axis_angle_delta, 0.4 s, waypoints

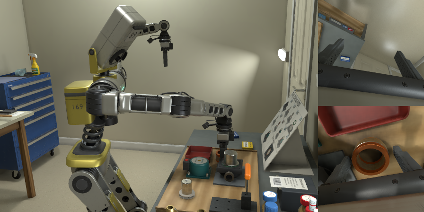R 551 -41 36, 0 0 -100, 27 96 0, 92. L 311 448 404, 0 0 -100, 0 100 0, 110. Base. Camera 287 -1325 615, -1 97 -25, 100 0 -4

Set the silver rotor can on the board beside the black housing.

right position: 0.1 -0.8 7.7; rotation: 0.27 -0.56 -0.79 0.1
left position: 0.0 0.0 0.0
base: 0.0 0.0 0.0
